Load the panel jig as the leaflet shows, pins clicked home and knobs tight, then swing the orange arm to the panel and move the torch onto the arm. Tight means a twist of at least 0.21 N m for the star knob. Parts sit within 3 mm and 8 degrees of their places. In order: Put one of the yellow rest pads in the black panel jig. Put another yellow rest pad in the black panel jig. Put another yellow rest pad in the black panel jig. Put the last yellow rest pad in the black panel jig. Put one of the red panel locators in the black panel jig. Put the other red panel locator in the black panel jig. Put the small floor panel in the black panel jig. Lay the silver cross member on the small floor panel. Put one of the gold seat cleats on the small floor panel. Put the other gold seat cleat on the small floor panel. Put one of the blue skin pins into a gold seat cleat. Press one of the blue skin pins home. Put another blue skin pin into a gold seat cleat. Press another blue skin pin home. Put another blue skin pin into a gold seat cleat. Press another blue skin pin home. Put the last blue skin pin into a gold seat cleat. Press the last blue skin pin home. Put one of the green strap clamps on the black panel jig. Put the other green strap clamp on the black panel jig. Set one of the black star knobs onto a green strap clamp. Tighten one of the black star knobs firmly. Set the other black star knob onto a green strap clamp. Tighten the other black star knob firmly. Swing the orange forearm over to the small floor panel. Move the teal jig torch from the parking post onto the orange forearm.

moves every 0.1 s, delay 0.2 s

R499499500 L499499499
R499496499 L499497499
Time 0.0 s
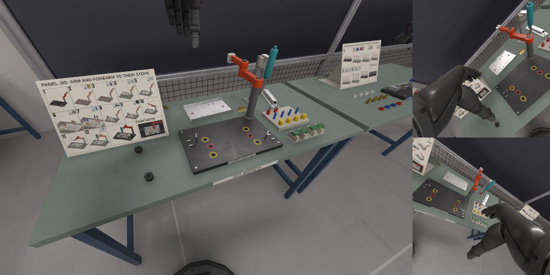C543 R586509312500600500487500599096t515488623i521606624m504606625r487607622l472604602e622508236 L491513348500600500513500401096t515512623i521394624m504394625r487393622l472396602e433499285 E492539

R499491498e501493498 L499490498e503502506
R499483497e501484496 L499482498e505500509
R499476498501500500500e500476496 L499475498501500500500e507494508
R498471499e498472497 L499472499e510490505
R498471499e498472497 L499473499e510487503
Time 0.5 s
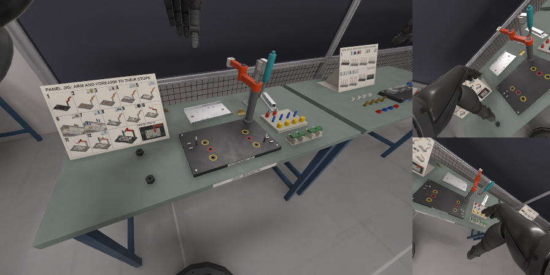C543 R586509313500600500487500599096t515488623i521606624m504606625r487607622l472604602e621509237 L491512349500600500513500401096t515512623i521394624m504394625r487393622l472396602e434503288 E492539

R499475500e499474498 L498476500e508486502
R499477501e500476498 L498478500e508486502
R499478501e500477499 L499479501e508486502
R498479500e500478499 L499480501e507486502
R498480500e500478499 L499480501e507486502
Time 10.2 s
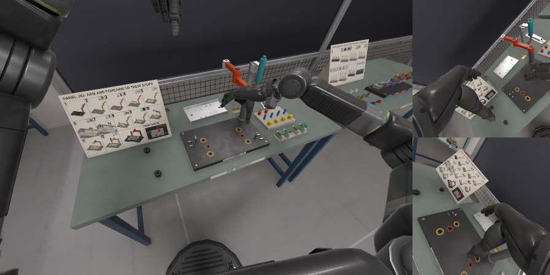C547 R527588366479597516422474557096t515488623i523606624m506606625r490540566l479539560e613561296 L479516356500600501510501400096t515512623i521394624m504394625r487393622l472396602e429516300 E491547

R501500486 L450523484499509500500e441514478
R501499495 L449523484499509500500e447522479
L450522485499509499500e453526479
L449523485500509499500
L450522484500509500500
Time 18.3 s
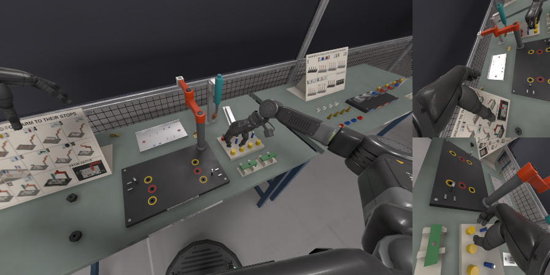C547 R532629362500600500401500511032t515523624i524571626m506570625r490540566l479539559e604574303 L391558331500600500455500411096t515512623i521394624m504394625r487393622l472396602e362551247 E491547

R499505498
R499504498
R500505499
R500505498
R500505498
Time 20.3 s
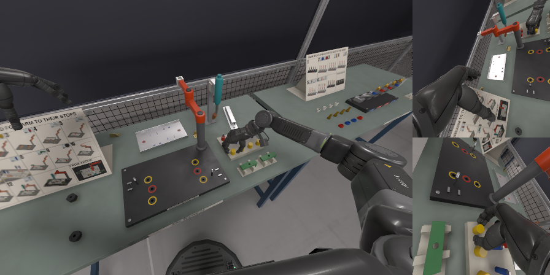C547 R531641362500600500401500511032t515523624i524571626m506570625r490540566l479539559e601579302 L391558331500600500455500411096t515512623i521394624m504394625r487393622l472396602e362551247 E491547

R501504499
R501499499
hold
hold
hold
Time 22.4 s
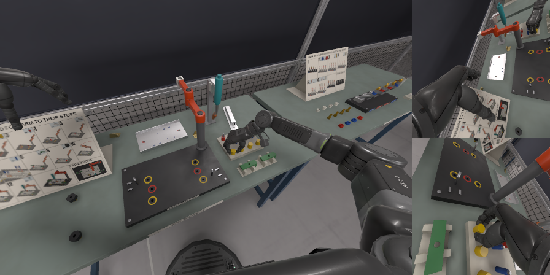C547 R531641361500600500401500510016t515531624i524562626m506562625r490540563l479539557e602579302 L391558331500600500455500411096t515512623i521394624m504394625r487393622l472396602e362551247 E491547

Ri498488496r500500497l500500498
Rr500500497l500500498
hold
R501498499r500501498l500501498
R501495499
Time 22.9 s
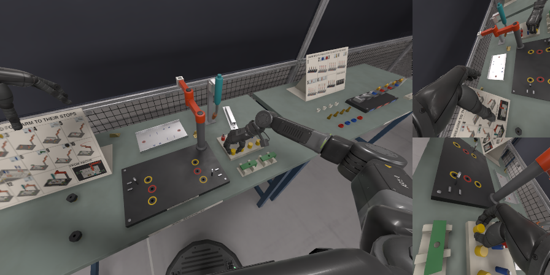C547 R531641361500600500401500510016t515531624i524562625m506561625r490540559l479540553e602579302 L391558331500600500455500411096t515512623i521394624m504394625r487393622l472396602e362551247 E491547

R500488499
R499480499t501519493r500501499l500501499
R493476496500502500500
R482477490500505500500
R470484483500508500500t502519494r499501499
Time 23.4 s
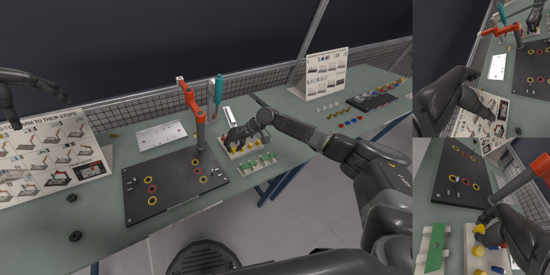C547 R531636361500600500401500511016t515531624i524562625m506562625r490541557l478542552e602578302 L391558331500600500455500411096t515512623i521394624m504394625r487393622l472396602e362551247 E491547

R459491479500510500500
R453496476500512500500
R451498475500512500500e484503511
R451498475500513501500e480504513
R452498477500513501500
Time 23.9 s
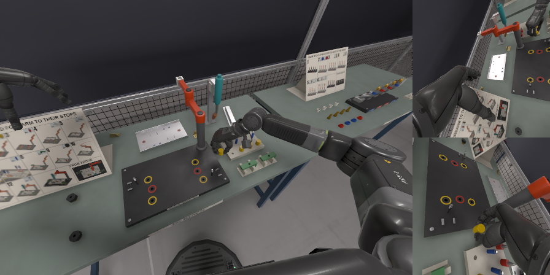C547 R512631352501600500404501527016t515531624i524562625m506561625r490542556l478542551e601577304 L391558331500600500455500411096t515512623i521394624m504394625r487393622l472396602e362551247 E491547

R451499477500513500500
R451500477500512500500
R451501478500512501500
R451501480500512501500
R451501481500512500500
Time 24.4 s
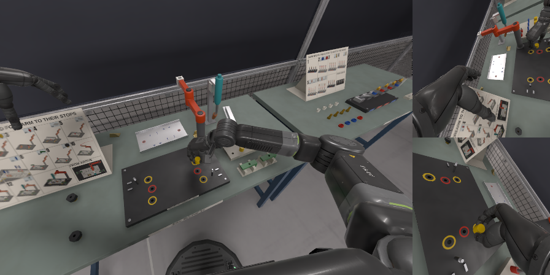C547 R487631341500600500412500547016t515531624i524562625m506561625r490542556l478542551e587581311 L391558331500600500455500411096t515512623i521394624m504394625r487393622l472396602e362551247 E491547

R450500481500513500500
R450499483501513500500
R449498484501512500500e442507501
R450497486501511500500e443503499
R451494488500511500500e443500496
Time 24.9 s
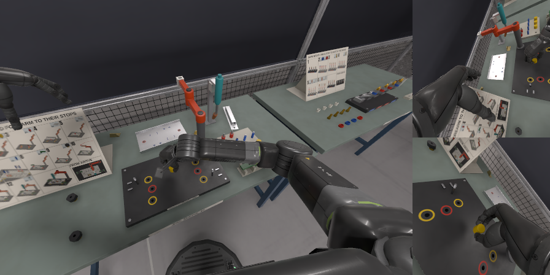C547 R461632332500600500424500565016t515531624i524562625m506561625r490542556l478542551e561590314 L391558331500600500455500411096t515512623i521394624m504394625r487393622l472396602e363551247 E491547

R457497490500510500500e449501493
R465501491501508501500e458498493
R477508493501506501500e473495496
R489513497e486495499
R498512500
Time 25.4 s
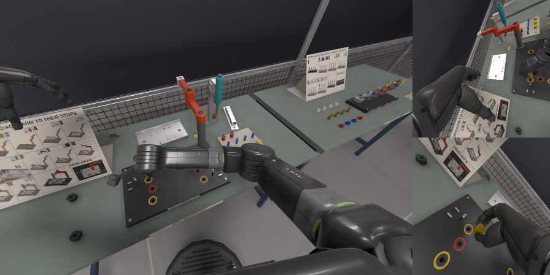C547 R439632327500600500436500577016t515531624i524562625m506561625r490542556l478542551e536591313 L392558331500600500455500411096t515512623i521394624m504394625r487393622l472396602e363551247 E491547

R501506500
R501500499
hold
Rt503520494r500501499
hold
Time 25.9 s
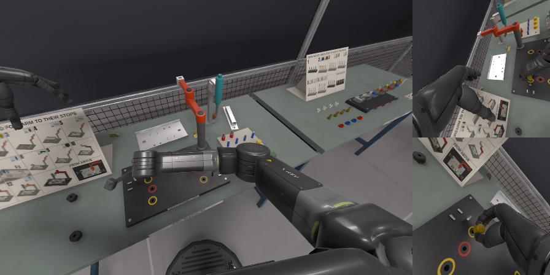C547 R436636327500600500437500578016t515531624i524562625m506561625r490542556l478542551e532590312 L392558331500600500455500411096t515512623i521394624m504394625r487393622l472396602e363551247 E491547

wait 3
R502499499
hold
hold
R502498500
hold
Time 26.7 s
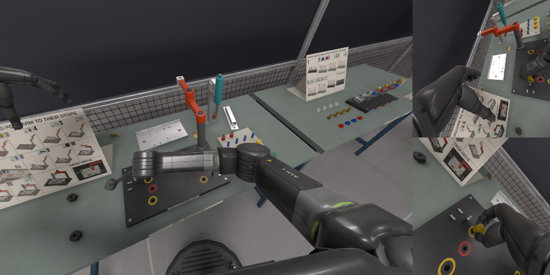C547 R437636327500600500437500578016t515531624i524562625m506561625r490543556l478542551e532590312 L392558331500600500455500411096t515512623i521394624m504394625r487393622l472396602e363551247 E491547

hold
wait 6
R501499498500500501500
R501500498500500502500
R502502498
R502503499
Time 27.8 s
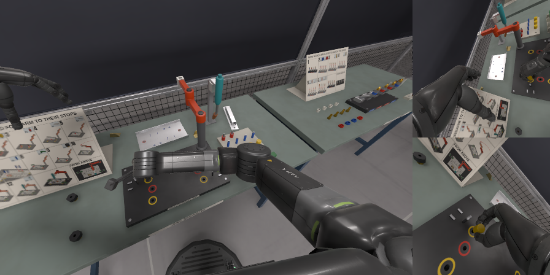C547 R437636327499600500437499578016t515531624i524562625m506561625r490543556l478542551e533590312 L392558331500600500455500411096t515512623i521394624m504394625r487393622l472396602e363551247 E491547

R501504499
R501505499
R501505499
R501504499
R501504500i497488496m500492497
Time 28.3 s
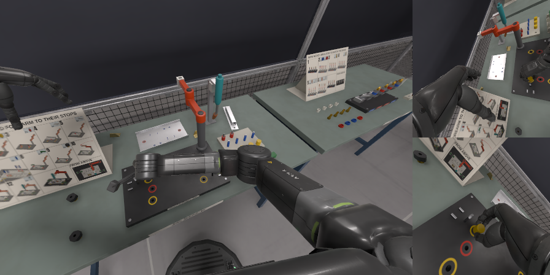C547 R437639327498600500437499578016t515531624i524562625m506561625r490543556l478542551e533591312 L392558331500600500455500411096t515512623i521394624m504394625r487393622l472396602e363551247 E491547

R501504499
R501504499
R501504499
hold
R501498499
